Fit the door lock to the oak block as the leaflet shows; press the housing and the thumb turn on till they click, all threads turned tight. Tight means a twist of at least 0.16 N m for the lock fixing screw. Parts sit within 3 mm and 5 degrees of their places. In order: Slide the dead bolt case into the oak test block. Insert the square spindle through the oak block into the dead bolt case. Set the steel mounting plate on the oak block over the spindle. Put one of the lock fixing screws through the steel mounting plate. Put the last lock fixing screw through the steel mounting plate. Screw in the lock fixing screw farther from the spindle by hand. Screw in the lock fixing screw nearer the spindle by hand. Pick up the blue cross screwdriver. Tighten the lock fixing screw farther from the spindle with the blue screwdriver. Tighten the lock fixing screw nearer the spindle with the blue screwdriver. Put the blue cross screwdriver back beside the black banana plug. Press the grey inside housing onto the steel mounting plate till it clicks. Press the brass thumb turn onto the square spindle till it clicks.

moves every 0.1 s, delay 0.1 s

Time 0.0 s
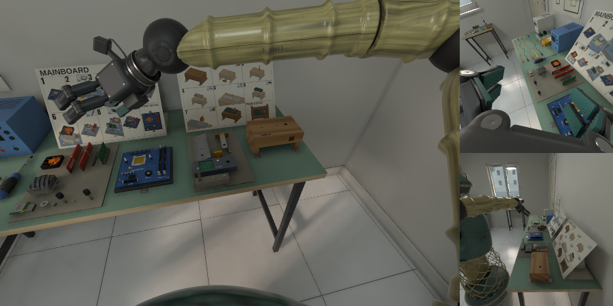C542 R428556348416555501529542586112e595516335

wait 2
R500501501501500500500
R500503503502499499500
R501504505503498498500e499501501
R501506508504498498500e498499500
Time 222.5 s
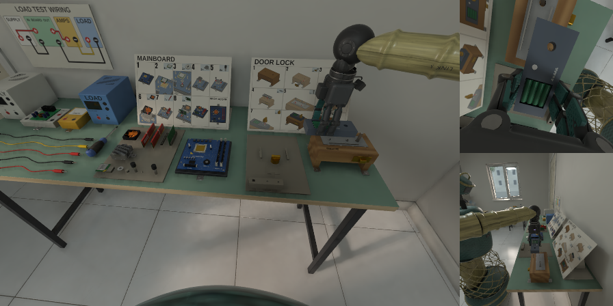C542 R580590385499600499491499400057e658530295

R544498513
R535504510
R524507508500500499500
R512506504
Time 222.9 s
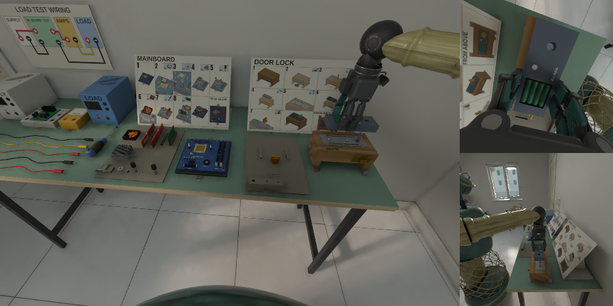C542 R597590390499600500490500400057e662533289

R504503502
hold
hold
hold
hold
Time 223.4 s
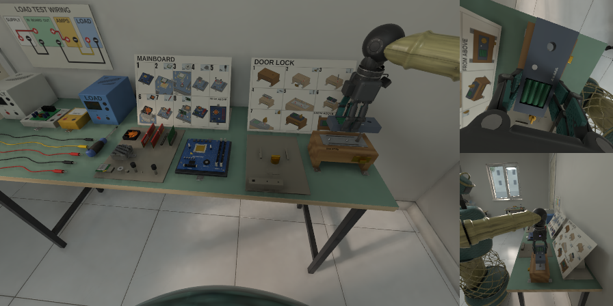C542 R600592391500600500490500400057e663534289

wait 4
R499500500
R498503500
R497505499
R498506499
R498507500
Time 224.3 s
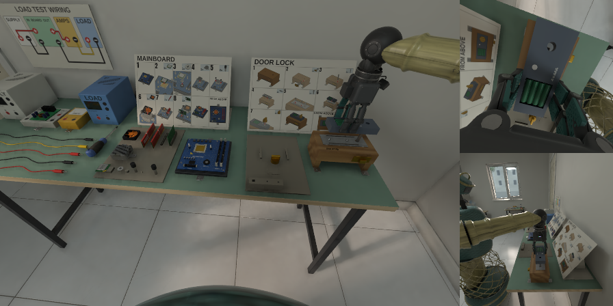C542 R599594390500600500490500400057e663534289

R499508500
R499507500
R499506500
R499505500
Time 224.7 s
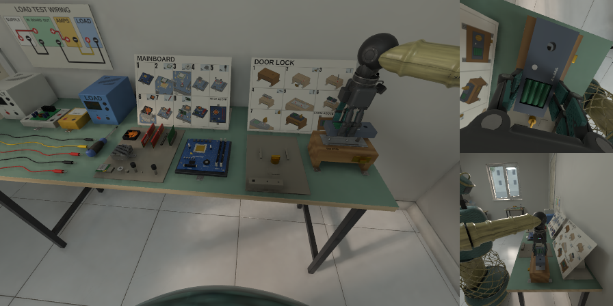C542 R599597391500600500490500400057e663535290

R499503500
R500501499
hold
hold
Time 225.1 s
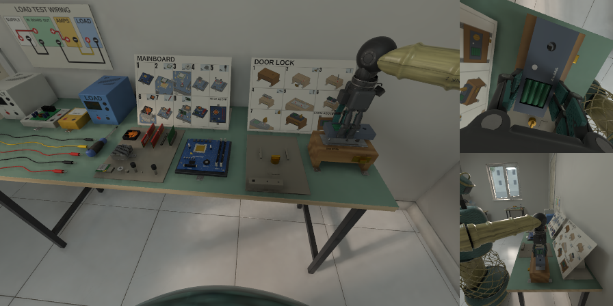C542 R599599390500600500490500400057e663536290

hold
R499500500
R499502500
R499506500
R499509500
R499511500
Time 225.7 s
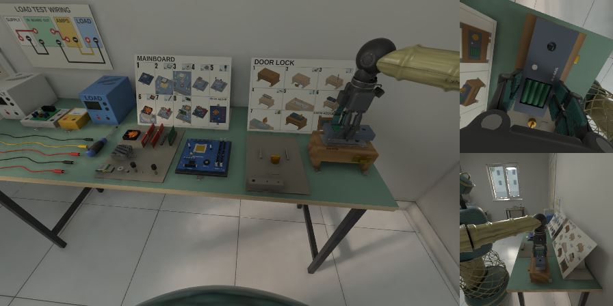C542 R599600391500600500490500400057e664536290

R499510500
R499506500e501505501
R499502500e501505501
R499500500
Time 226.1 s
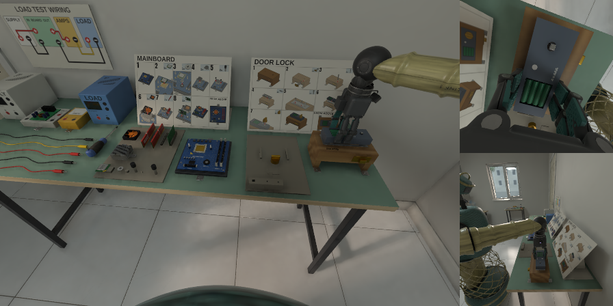C542 R598604391500600500490500400057e664538290

hold
hold
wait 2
R499501500
R499502500
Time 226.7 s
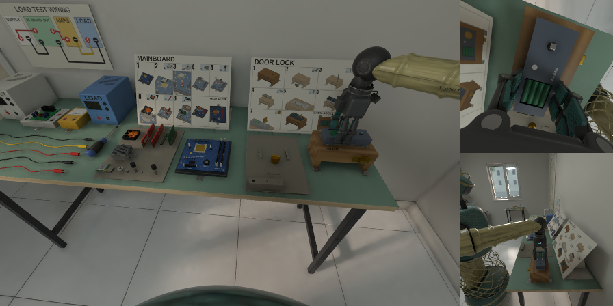C542 R598605391500600500490500400057e664539290

R499504499
R499506499
R499507500
R499510500
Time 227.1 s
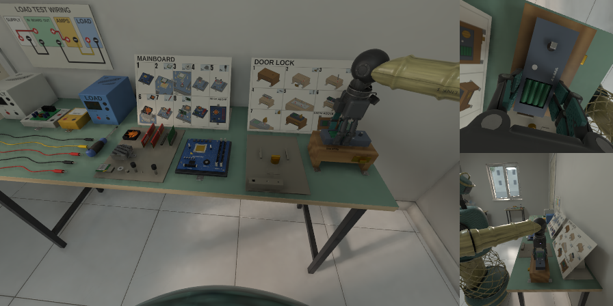C542 R598606391500600500490500400057e664539291

R499511500499500501500
R500512500
hold
R499511500
hold
